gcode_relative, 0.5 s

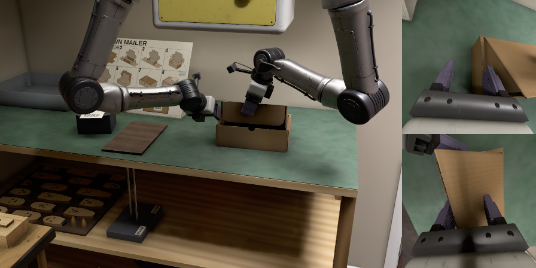R 329 -2 973, 13 35 -93, 99 5 16, 57. L 326 135 932, 77 -16 -62, -9 -99 14, 60. Base. Camera -1067 -268 1468, 88 27 -39, 29 -96 -1

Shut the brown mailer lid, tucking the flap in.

T1 G91 G1 X-10.2 Y-0.5 Z-14.9 A-0.2 B1.0 C-0.1 S55.4
T2 G91 G1 X0.0 Y0.0 Z0.0 A0.0 B0.0 C0.0 S60.0
